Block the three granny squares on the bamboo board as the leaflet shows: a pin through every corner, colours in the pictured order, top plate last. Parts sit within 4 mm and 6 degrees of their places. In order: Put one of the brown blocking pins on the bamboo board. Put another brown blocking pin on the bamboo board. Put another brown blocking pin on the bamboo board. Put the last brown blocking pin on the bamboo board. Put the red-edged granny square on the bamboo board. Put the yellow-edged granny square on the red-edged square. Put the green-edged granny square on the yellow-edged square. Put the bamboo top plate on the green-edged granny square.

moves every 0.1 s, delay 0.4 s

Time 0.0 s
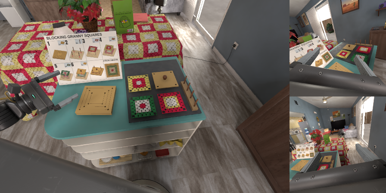C551 R627547307475507597596494526110e647590201 L423601346567510573564542436110e362608235

hold
R500498500 L500498500
R500492500e500492500 L500492500e500492500
R500484500e500484500 L500484500e500484500
R500476500e500477500 L500477500e500477500
R500472500e502473500 L500473500e498475501
R500472500e502473500 L500473500e498475501
R500476500e501476500 L500476500e499477500
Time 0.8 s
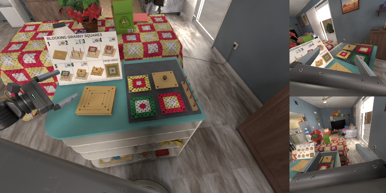C551 R627547307475507597596494526110e647589201 L423600346567510573564542435110e362607235

R500480500e499480500 L500479500e501479499
R500478500e500478500 L500477500e500478500
R500477500e500478500 L500477500e500478500
R500478500e500478500 L500478500e500478499
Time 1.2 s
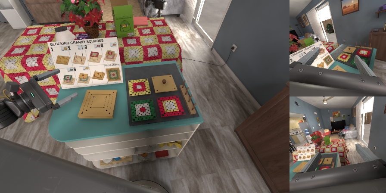C551 R627545307475507597596494526110e648589201 L423599346567510573564542435110e361608236

R500480500e499480500 L500479500e501478499
R500483500e497483499 L500483500e502480498
R500490500e497490499 L500490500e503487498
hold
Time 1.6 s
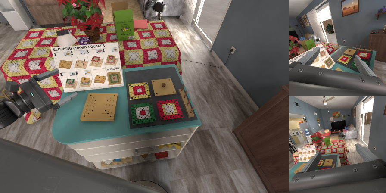C551 R627546307475507597596494526110e648588201 L423599346567510573564542435110e361607236

hold
L500500500
hold
hold
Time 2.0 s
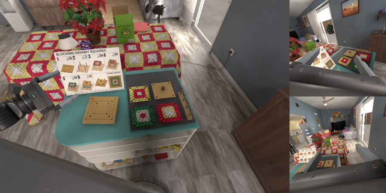C551 R627548307475507597596494526110e647590201 L423601346567510573564542436110e362608235

B500500499
B500500495
B500500486
B500500475
R501500499 L501499500 B500500465
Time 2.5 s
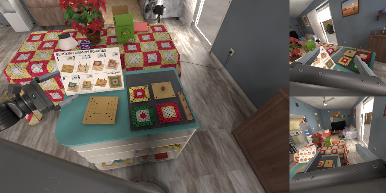C551 R627548307475507597596494526110e647590201 L423601346567510573564542435110e362608235

R501500498 B500500457
B500500448
L501500500 B500500441
R500499499 B500500435
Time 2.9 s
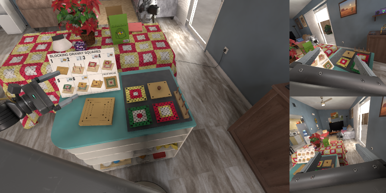C551 R627548307475507597596494526110e648590203 L423601346567510573564541435110e362608234

B500500429
R501500499 B500500423
B500500419
L501499500 B500500417
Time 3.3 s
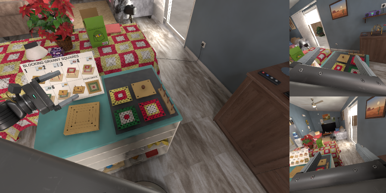C551 R627548307475507597596494526110e647590201 L423601346567510573564542435110e362608236

B500500417
L500500500 B500500417
B500500418
B500500420
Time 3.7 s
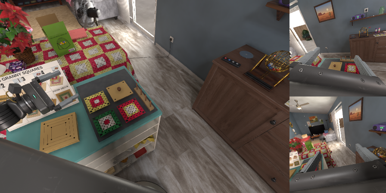C551 R628548307475507597596494526110e647590205 L423601346567510573564542435110e362608232

B500500422
B500500428
B500500433
B500500439
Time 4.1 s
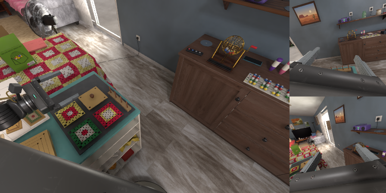C551 R628548307475507597596494526110e647590201 L423601346567510573564542435110e362608236

L499500500 B500500448
R499499501 B500500456
B500500465
R499500501 L499500500 B500500473
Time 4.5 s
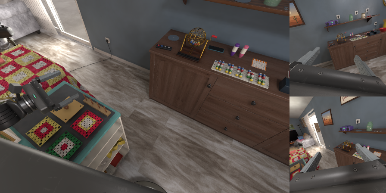C551 R628548307475507597596494526110e647590204 L423601346567510573564542435110e362608233

B500500483
R499500501 L498500499
B506500501
B516500506
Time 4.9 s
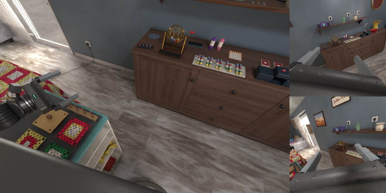C551 R628548307475507597596494526110e647590201 L423601347567510573564542435110e362608236

B527500509
B537500513
B547501516
B556501519
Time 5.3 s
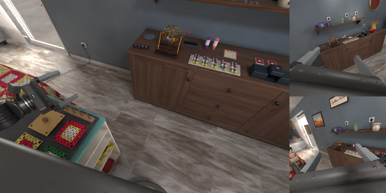C551 R627547307475506597596494525110e647590201 L423601347567510573564542436110e362608236

R499500502 B562501519
B566501519
B568501521
B569502522
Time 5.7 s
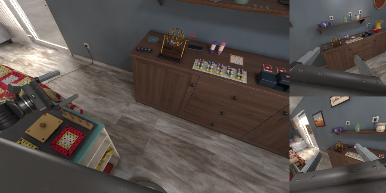C551 R627548307475507597596494526110e647590201 L423601346567510573564542436110e362608236

R500500501 B566502522
B564501520
R499499499 B557501515
B550501515
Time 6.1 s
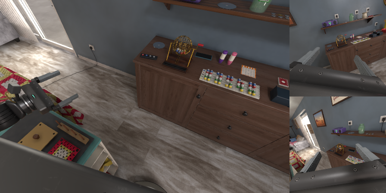C551 R627548307475507597596494526110e646590196 L423601346567510573564542435110e361608233

B542501514
B532500509
B520500505
B509500503
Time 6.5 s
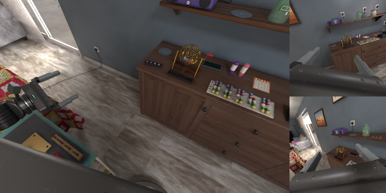C552 R627548307475507597596494526110e647590200 L423601346567510573564541435110e362608234

B502500506
B499500511
B499500520
B500500529
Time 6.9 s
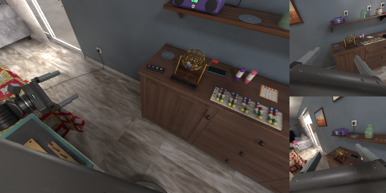C552 R627548307475507597596494526110e647590200 L423601346567511573564541435110e362608234

R500501504 L499501502 B500500538
B500500545
B500500552
R498499498 B500500559
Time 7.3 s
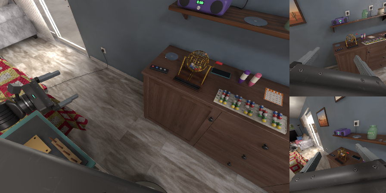C551 R627547307475507597596494526110e647590200 L423601346567510573564542436110e362608238

L499500499 B500500564
R499500501 B500500570
B500500575
R500500501 B500500578
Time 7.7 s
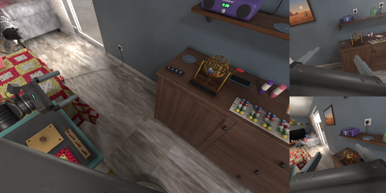C551 R627548308475507597596494526110e647590198 L422601346567510573564542435110e362608238

B500500581
L499500499 B500500584
B500500586
B500500586
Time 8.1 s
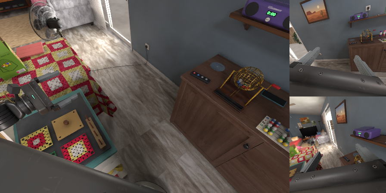C551 R627548308475507597596494526110e647590201 L422601346567510573564542435110e362608235

B500500586
B500500582
B500500581
B500500577
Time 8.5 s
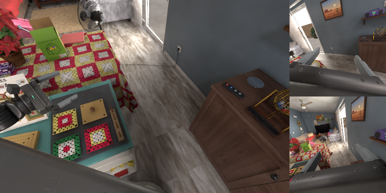C551 R627548308475507597596494526110e647590196 L422601346567510573564542435110e363608239

B500500573
B500500569
B500500562
L501499500 B500500556
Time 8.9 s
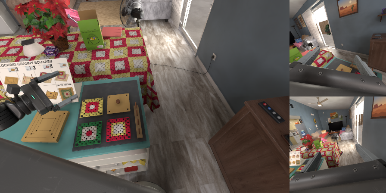C551 R627548308475507597596494526110e647590197 L422601346567510573564542435110e363608238

B500500549
B500500543
R501500499 B500500534
B500500526
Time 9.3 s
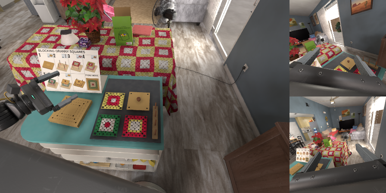C551 R627548308475507597596494526110e647590198 L422601346567510573564542435110e362608237

L501500501 B500500517
R501500498 B500500508
hold
L501500500
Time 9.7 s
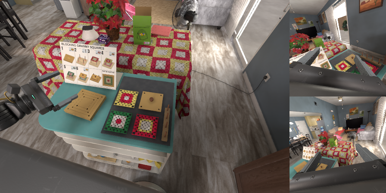C551 R627548308475507597596494526110e647590201 L422601346567510573564542435110e362608235

hold
hold
hold
hold
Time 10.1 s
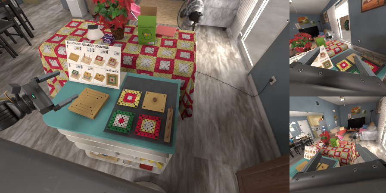C551 R627548307475507597596494526110e647590201 L423601346567510573564542435110e362608235

L501501501
L504504502499500499500
L508507504498499497500
L511510506496499496500
L516514507495499495500
L521517508494500495500
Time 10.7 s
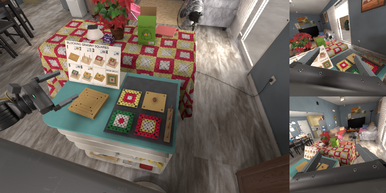C551 R627548307475507597596494526110e647590201 L423601346567510573564542435110e362608236

L526519509493500494500e509514515
L530521510492500494500e510515518
L537524510491500493500e512517521
L542526508490501494500e514519523
